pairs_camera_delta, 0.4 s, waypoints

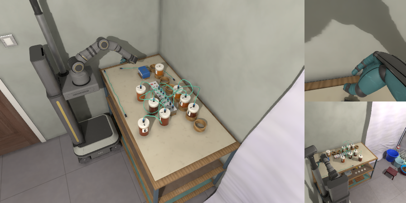R -304 -388 1869, -74 38 56, 7 -77 63, 14, tips 13 21 104, 13 58 105, 5 37 62. Base. Camera 1187, 0 -68 -73

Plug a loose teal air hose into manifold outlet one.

position x=+3 y=+11 z=-4 rotation rx=-0.5 ry=-3.1 rz=-1.2 grip=-1 thumb thumb_x=+0 thumb_y=+0 thumb_z=+0 index index_x=+1 index_y=+0 index_z=+0 middle middle_x=-1 middle_y=+0 middle_z=+0
